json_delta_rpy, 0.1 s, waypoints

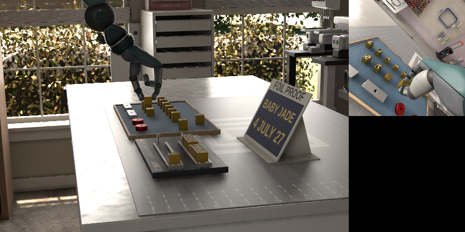R 75 -567 75, 0 0 -100, 0 -100 0, 5, tips 15 33 124, 15 63 125, 7 44 67. Base. Camera -1391 -357 348, 96 -18 -22, -19 -98 -2

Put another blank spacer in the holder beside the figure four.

{"arm": {"position": {"x": 2.2, "y": 15.1, "z": 4.5}, "rotation": {"roll": 0.2, "pitch": -0.2, "yaw": -0.1}, "grip": 0.00, "thumb": {"thumb_x": 0.9, "thumb_y": 10.8, "thumb_z": -3.4}, "index": {"index_x": 2.2, "index_y": -11.5, "index_z": -3.9}, "middle": {"middle_x": 0.0, "middle_y": 0.0, "middle_z": -3.7}}, "base": {"forward": 0.4, "left": 0.0, "turn_left": 0.0}}
